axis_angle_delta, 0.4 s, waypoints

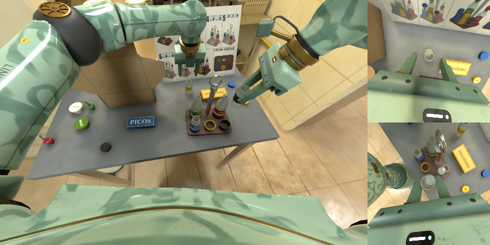R 407 -160 206, 7 40 -91, 99 -16 0, 35. L 611 3 119, 20 2 -98, 11 -99 0, 58. Base. Camera 144 3 470, 51 2 -86, 4 -100 0

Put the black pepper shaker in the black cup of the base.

right position: -0.4 0.0 -9.2; rotation: 0.74 -0.16 0.65 0.6; gripper: 2.5
left position: 0.1 -0.1 -1.0; rotation: 0.73 -0.67 -0.14 0.7
base: 0.0 0.0 0.0
